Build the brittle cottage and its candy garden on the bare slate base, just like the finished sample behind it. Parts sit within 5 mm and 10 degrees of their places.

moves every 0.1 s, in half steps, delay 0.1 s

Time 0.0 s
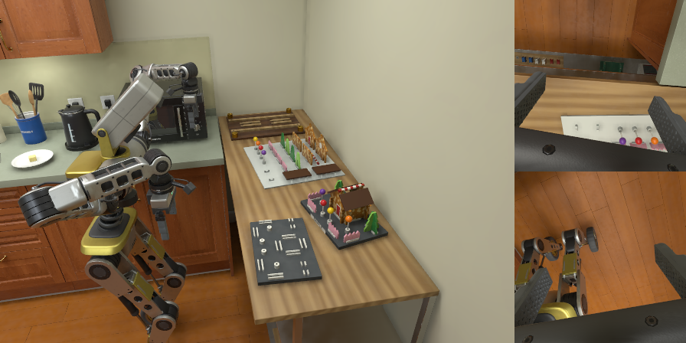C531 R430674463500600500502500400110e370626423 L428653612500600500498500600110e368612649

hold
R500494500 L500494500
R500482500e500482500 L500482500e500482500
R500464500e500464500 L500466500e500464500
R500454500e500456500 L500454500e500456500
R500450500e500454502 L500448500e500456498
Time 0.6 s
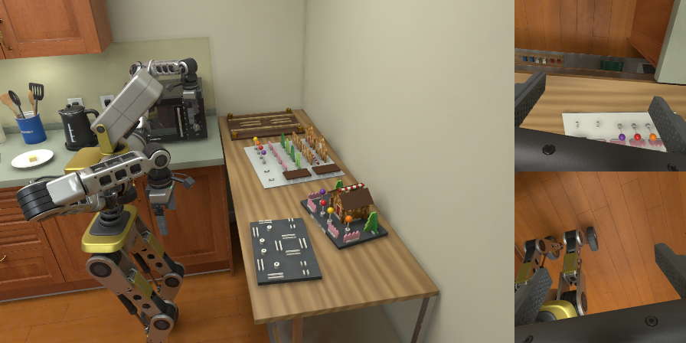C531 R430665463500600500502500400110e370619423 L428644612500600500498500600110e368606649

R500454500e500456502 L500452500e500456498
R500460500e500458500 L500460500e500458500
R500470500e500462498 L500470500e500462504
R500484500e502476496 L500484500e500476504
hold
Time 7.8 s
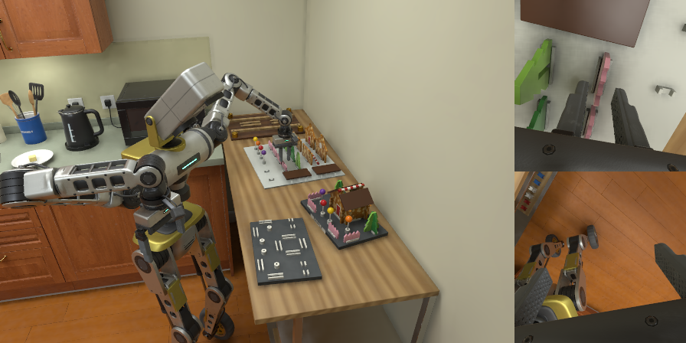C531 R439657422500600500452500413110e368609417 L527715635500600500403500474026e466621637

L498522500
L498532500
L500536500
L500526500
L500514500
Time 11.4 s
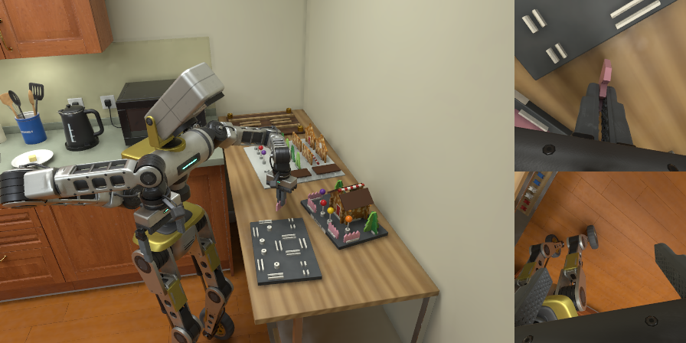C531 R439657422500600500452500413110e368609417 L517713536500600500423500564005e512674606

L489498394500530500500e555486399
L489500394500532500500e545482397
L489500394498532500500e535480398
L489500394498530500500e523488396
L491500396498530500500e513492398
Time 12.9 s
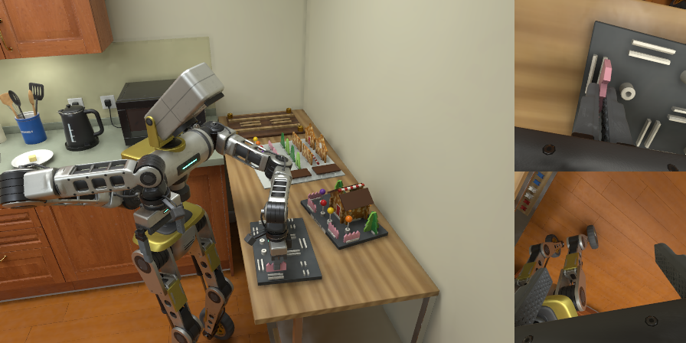C531 R439657422500600500452500413110e368609417 L510717458500600500490500599005e514666530

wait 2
L500500500
hold
L498506500
L496512500
L498516500
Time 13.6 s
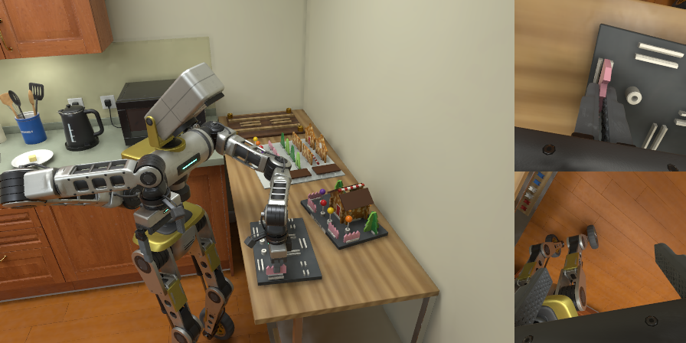C531 R439657422500600500452500413110e368609417 L510718458500600500489500599005e514667530

L500518500
L500516500
L500510500
L500506500
hold
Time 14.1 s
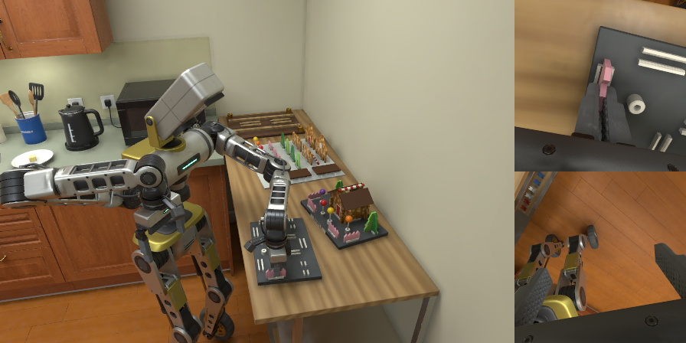C531 R439657422500600500452500413110e368609417 L510721458500600500489500599005e513668530

hold
L500504500500500500515
hold
hold
hold
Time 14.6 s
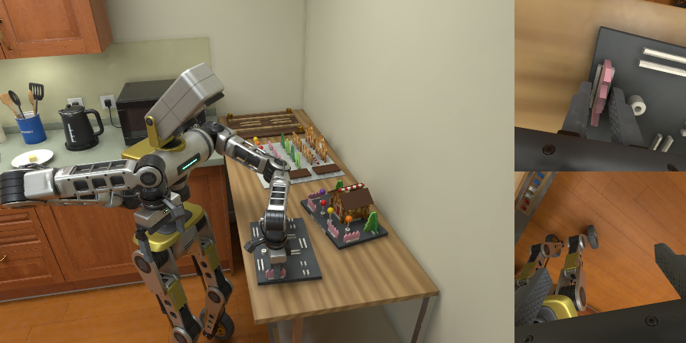C531 R439657422500600500452500413110e368609417 L510722458500600500489500599020e513669530

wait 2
L500482500
L500462504
L500446516500496500500
L502440534500490500500
L505450564502484500500
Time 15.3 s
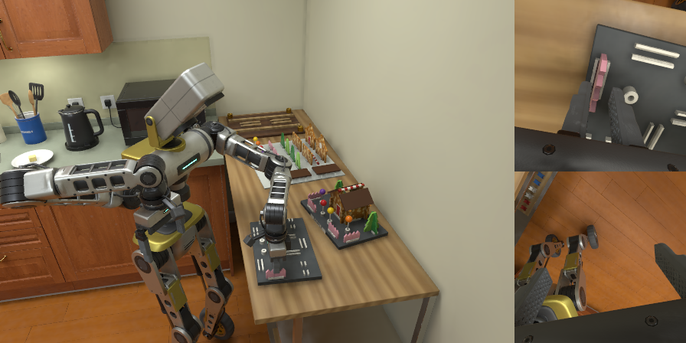C531 R439657422500600500452500413110e368609417 L510713460500600500487500599020e517664533

L507464588502476500506
L507478602500472502500e539490595
L507488608500472502500e535482604
L505494610502472500500
L505496610502472500500
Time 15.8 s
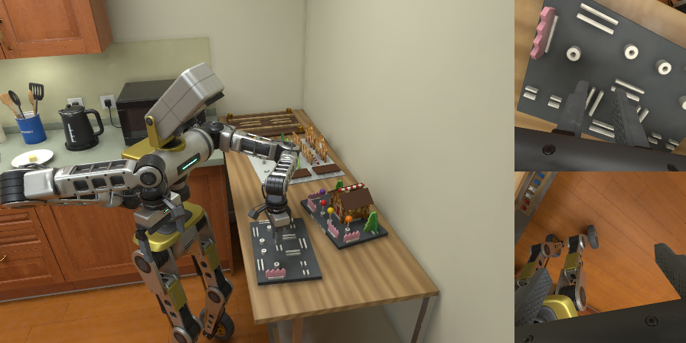C531 R439657422500600500452500413110e368609417 L511705486500600500465501594026e526661559

L505498610500472502500
L507500610500472502500
L507502610502472502500
L505504610502472502500
L505506608502472500500
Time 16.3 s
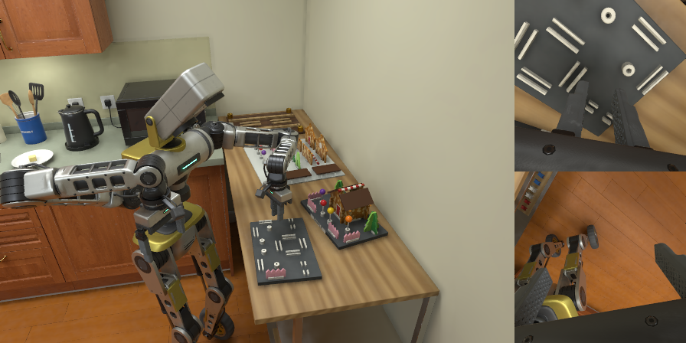C531 R439657422500600500452500413110e368609417 L513705516500600500441500581026e523661590

L507506608502472500500
L507504608500472500500
L507504608500472500500
L505506608502472502500
L507508608502472502500
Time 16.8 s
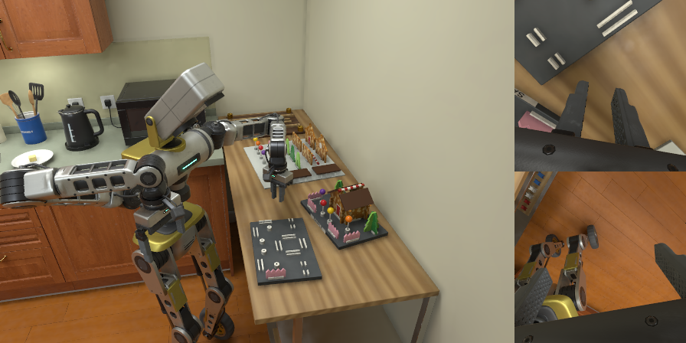C531 R439657422500600500452500413110e368609417 L515706546500600500422500562026e506655620

L507506608500472500500
L507506610500472500500
L507508610502472500500
L507508608502472500500
L507508608500472500500
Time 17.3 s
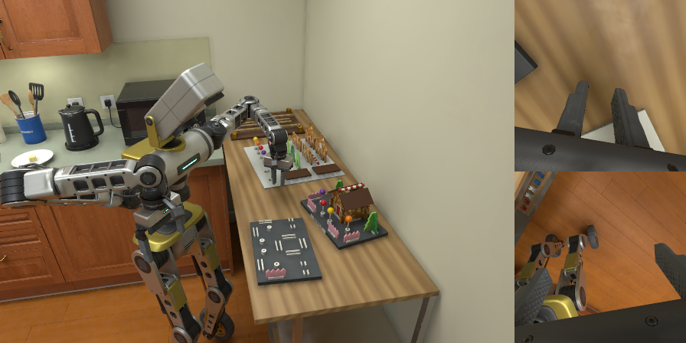C531 R439657422500600500452500413110e368609417 L517708576500600500408500539026e479642639

L507508608500474500500
L505508608502472500500e424472513
L507508608502472500500e434482509
L507508608500472500500
L505510608500472500500
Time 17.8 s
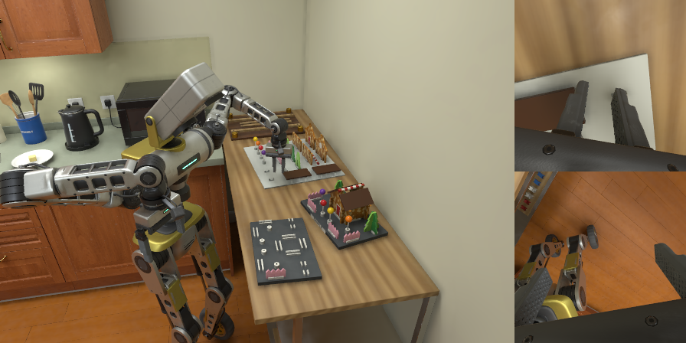C531 R439657422500600500452500413110e368609417 L518710606500600500401500514026e458634642

L505510606502472500500
L507510606502474500500e478498500
L507510608500474500500e484508502
L507510606500472500500
L507510600502474500500
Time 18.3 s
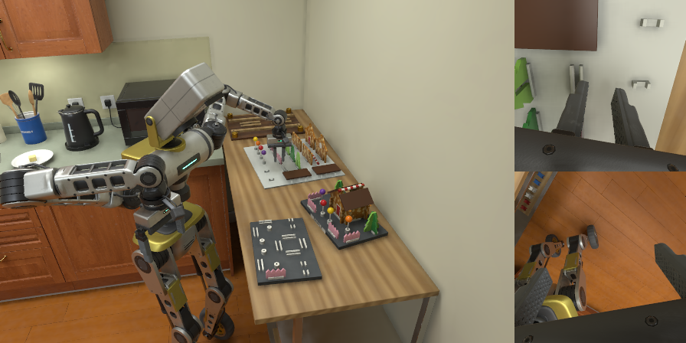C531 R439657422500600500452500413110e368609417 L520713636499600499401499488026e453633642

L507508590502478500500
L505506566502486500500
L503504540
L500502518500498498500
L500500506
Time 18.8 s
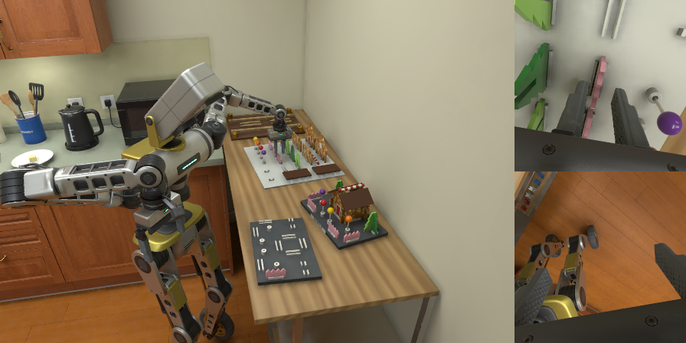C531 R439657422500600500452500413110e368609417 L521715654500600500403500474026e455634642

hold
hold
L500514500
L500526500
L500534500
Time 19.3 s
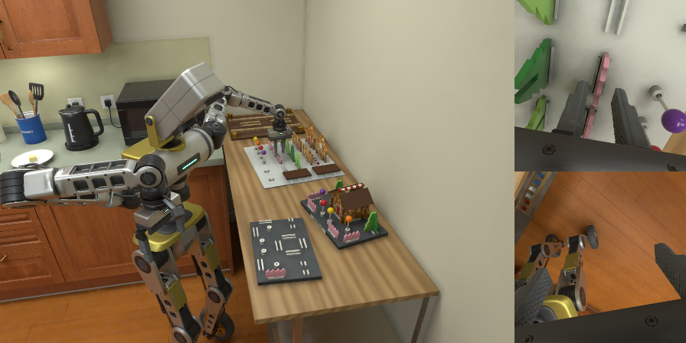C531 R439657422500600500452500413110e368609417 L521717654500600500404500473026e456635642

L500536500
L500526500
L500514500502500500500e502512502
Le500510502
hold
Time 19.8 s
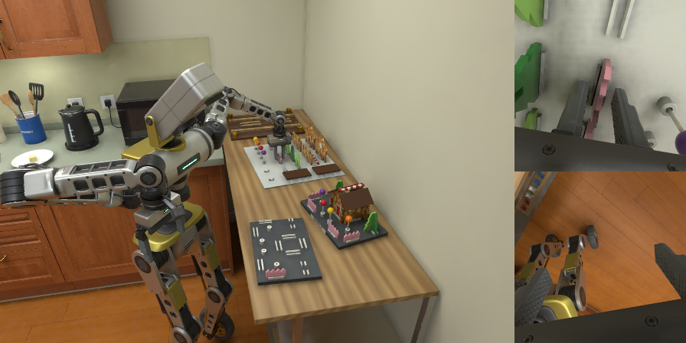C531 R439657422500600500452500413110e368609417 L521724654500600500404500473026e457637643

hold
L500500500500500500474
hold
hold
hold
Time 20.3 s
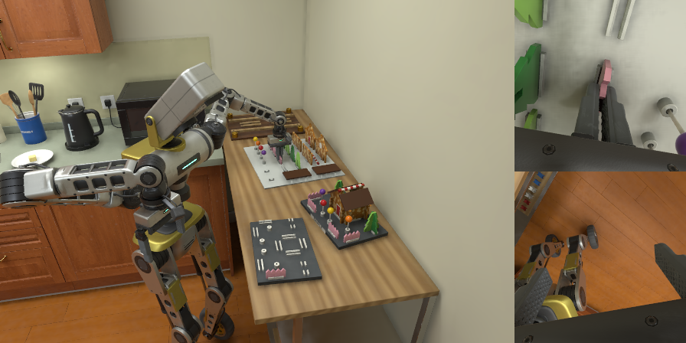C531 R439657422500600500452500413110e368609417 L521724654500600501404500473005e457637643

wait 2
L500484500
L500470496
L500472482
L500482464
L499488436500502500500
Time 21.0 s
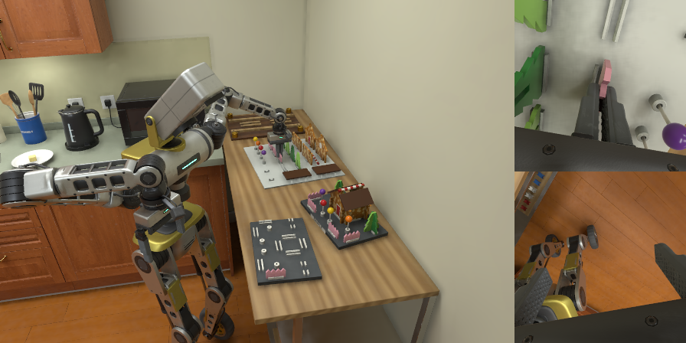C531 R439657422500600500452500413110e368609417 L521718650500600501404500473005e455635642

L497490410
L493492398500502500500
L491494392e508498498
L491496390498504502500e510506502
L491496392
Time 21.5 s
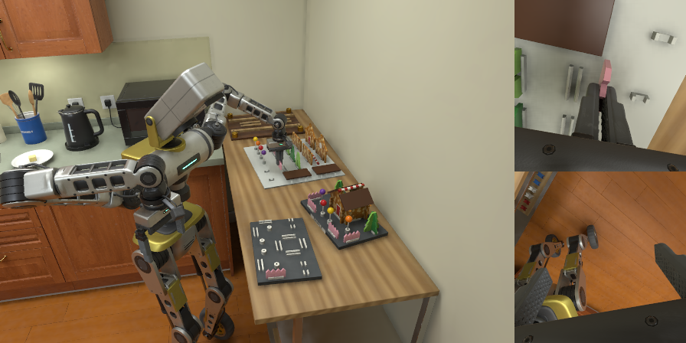C531 R439657422500600500452500413110e368609417 L519716623500600501403500476005e456633642

L489496392498502500500
L489496390500502500500
L489496390500504500500
L489496392
L487496392498502500500
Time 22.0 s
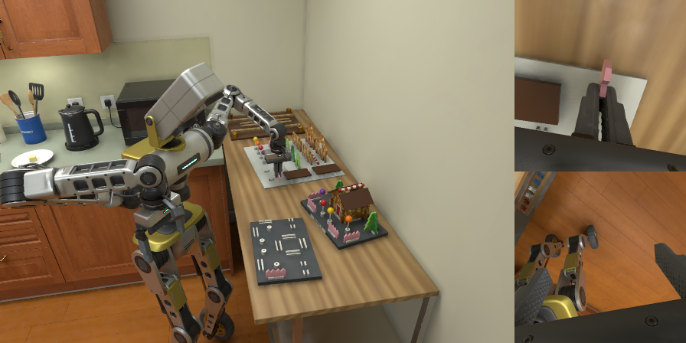C531 R439657422500600500452500413110e368609417 L516715593500600501402500479005e469636641

L487498392500502500500
L487498392500502500500
L487498390498502500500
L487496390500502500500
L487496392500502500500
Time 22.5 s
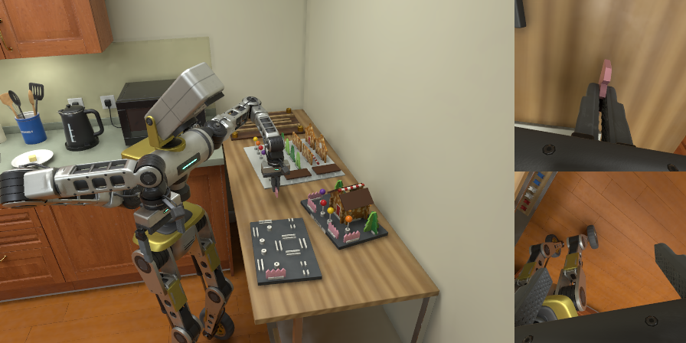C531 R439657422500600500452500413110e368609417 L512714562500600501402500481005e494650631

L487498392500504500500e597554413
L487498392
L487498390498502500500
L485500390498504500500
L483498390
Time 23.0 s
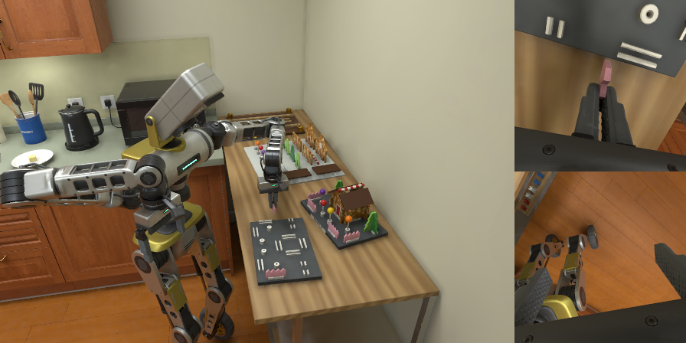C531 R439657422500600500452500413110e368609417 L509714533500600501401500484005e517663604

L483498390500502500500
L483500392500504500500
L483500392498504500500
L483500392
L481500392498504500500
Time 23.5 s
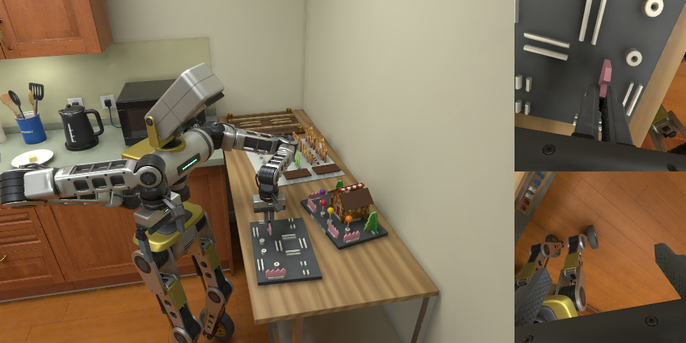C531 R439657422500600500452500413110e368609417 L504713503500600501401500486005e525669571

L481502392
L481502392
L481506400498502500500
L481508412498504500500
L487512438
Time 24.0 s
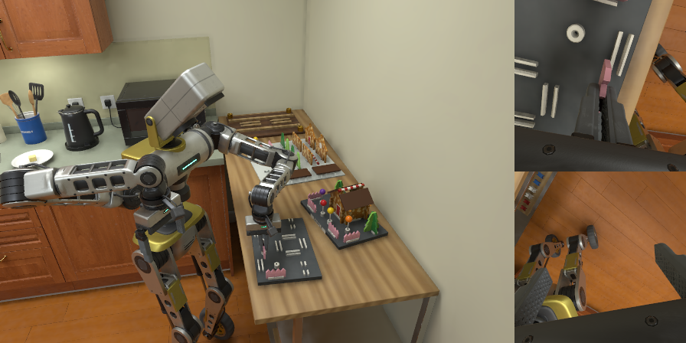C531 R439657422500600500452500413110e368609417 L499715475499600501401499489005e520669543

L492514466
L496510488
L500504498
hold
hold
L498502500502500500500
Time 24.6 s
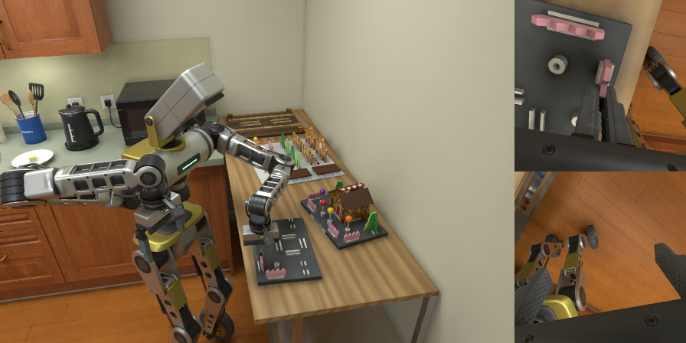C531 R439657422500600500452500413110e368609417 L498717470499600500401499489005e518669539

L496504500
L496506500
L498508502
L498514502
L500518500
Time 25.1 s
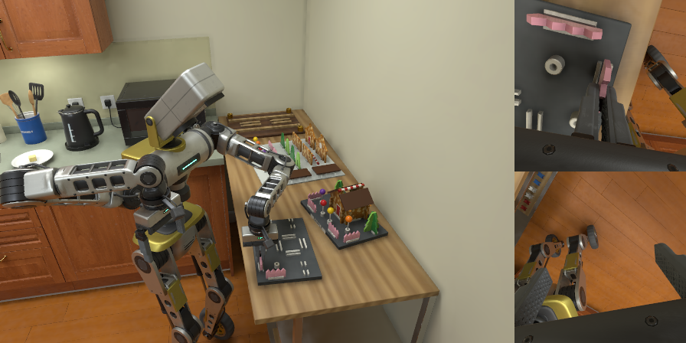C531 R439657422500600500452500413110e368609417 L497718470499600501401500489005e518670539

L500514500
L500510500
hold
hold
hold
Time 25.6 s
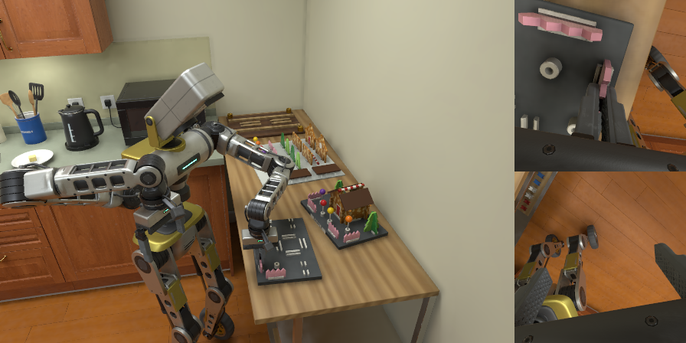C531 R439657422500600500452500413110e368609417 L497721471500600501401500489005e517671539

L500502500500500500515
hold
hold
hold
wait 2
L502482500
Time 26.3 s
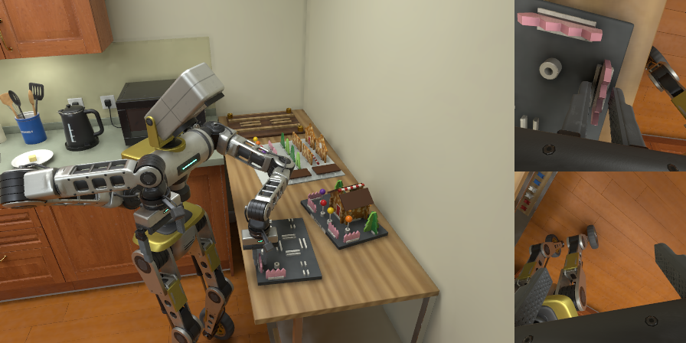C531 R439657422500600500452500413110e368609417 L497721471500600501401500489020e517672539

L502464504
L508458522
L517462546502498500500
L523470574
L523480598500498500506
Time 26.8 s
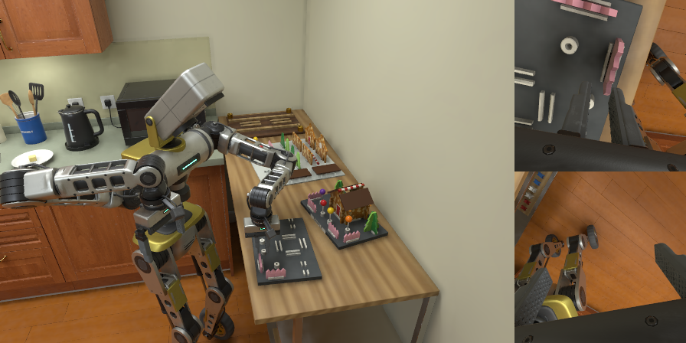C531 R439657422500600500452500413110e368609417 L500712480500600501401500489020e522667548

L521488608
L519492610500498500500
L517496610502496500500
L517496610
L517498612502498502500
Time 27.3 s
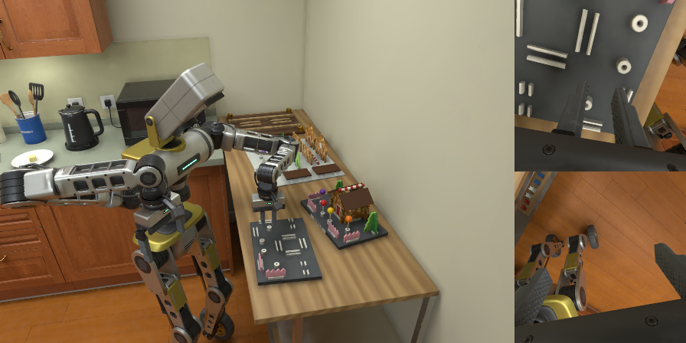C531 R439657422500600500452500413110e368609417 L506709510500600500401501486026e525666578

L515500612500498502500
L513500610500498500500
L513500610502498500500
L513500610502498500500
L513500612500496500500
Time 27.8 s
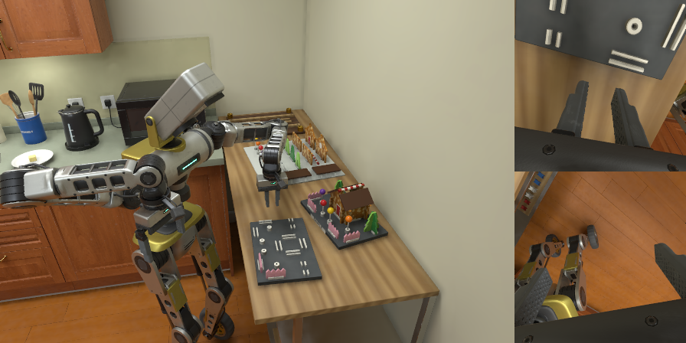C531 R439657422500600500452500413110e368609417 L510709541500600501401500484026e513660612

L513500612
L511502612
L511502610502498502500
L511502610502496502500
L511502612500496500500e389444547
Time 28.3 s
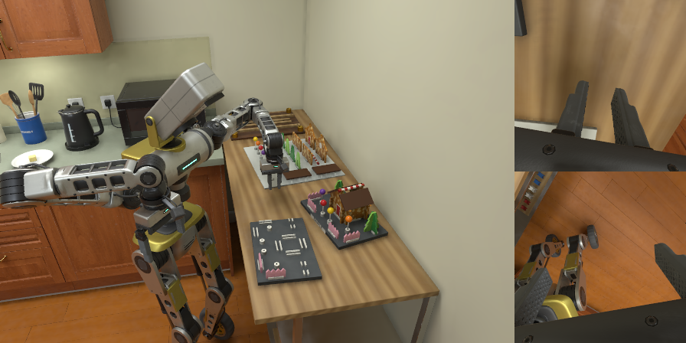C531 R439657422500600500452500413110e368609417 L513710571499600501402500481026e484644636

L509502612e392452533
L509502612500498500500e404460521
L509502612500496500500
L509504610
L507504610502498500500
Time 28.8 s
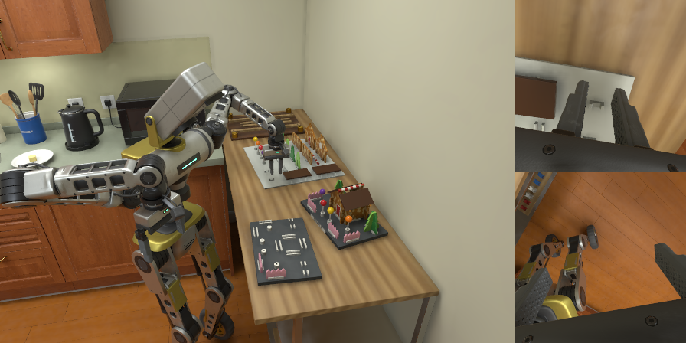C531 R439657422500600500452500413110e368609417 L515710602500600500402500479026e459633642

L507504612502498500500e456490499
L507504612500498500500e460498501
L505504610500498500500
L505504610
L505506610502498500500
